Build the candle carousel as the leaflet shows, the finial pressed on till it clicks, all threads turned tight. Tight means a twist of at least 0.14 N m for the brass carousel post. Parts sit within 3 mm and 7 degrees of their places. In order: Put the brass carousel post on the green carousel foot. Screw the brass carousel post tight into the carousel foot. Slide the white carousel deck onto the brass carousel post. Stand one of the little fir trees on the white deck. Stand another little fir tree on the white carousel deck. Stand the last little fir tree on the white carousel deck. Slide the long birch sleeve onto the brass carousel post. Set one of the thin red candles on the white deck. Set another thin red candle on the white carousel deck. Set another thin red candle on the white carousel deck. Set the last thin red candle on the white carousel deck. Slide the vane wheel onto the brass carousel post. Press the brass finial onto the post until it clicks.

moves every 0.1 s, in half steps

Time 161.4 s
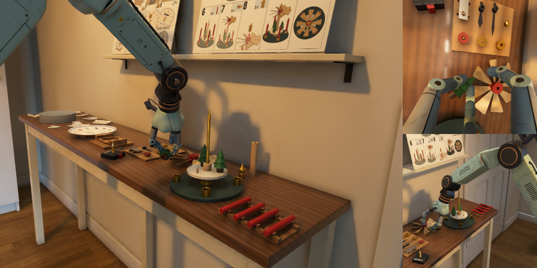C514 R475567470493589544594492533036t500486647i539523647m485510651e431464390

R502494486537500502500
R502496488534500500500
R501496490534500499500
R499498489535502497500
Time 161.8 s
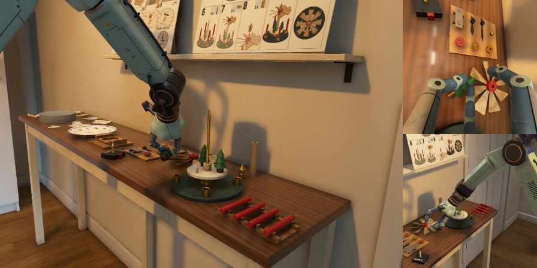C514 R475565468493575566594483529036t500486647i539523647m485510651e431461385

R499498491533504496500
R496498492533504494500
R496500492537506491500
R494504492539508490500
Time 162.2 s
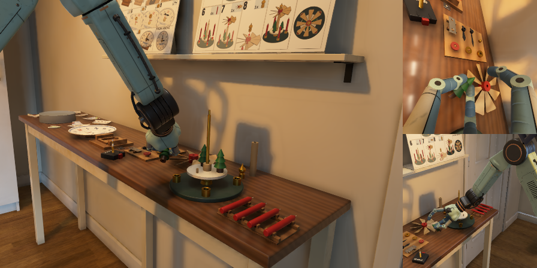C514 R474565467500555584594472519036t500486647i539523647m485510651e433461383

R492506493542510486500
R489506494544512483500
R487506494545516479500
R487506494540516479500
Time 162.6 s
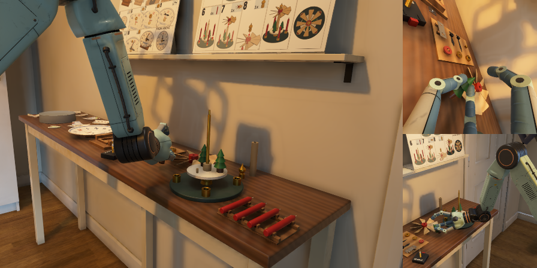C514 R472565466514525596590457498036t500486647i539523647m485510651e439467388

R489506494533514481500
R490504497523512487500
R494502500513508492500
R496500501508502496500
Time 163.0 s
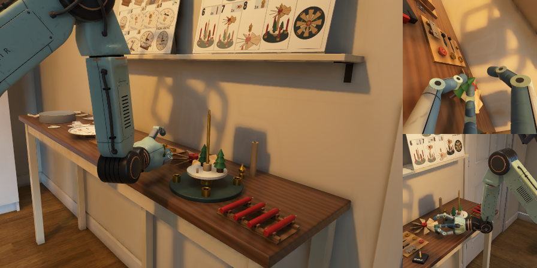C514 R471565465523509597585450484036t500486647i539523647m485510651e444475395

R498500499505500497500
R498502499
hold
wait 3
R500502500
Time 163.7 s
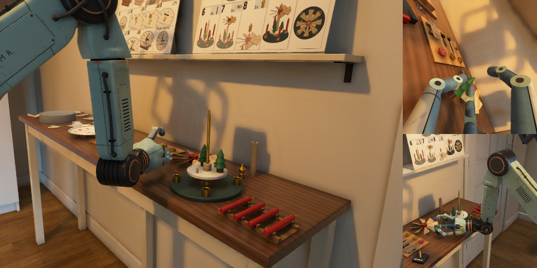C514 R471565465523507597585450484036t500486647i539523647m485510651e444476395

R500506500
R500508500
R500508500
R500510500
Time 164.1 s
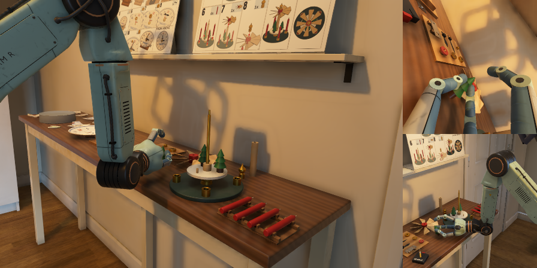C514 R471567465523507597585450484036t500486647i539523647m485510651e445477396

R500510500
R500508500
R500508500
R500508500
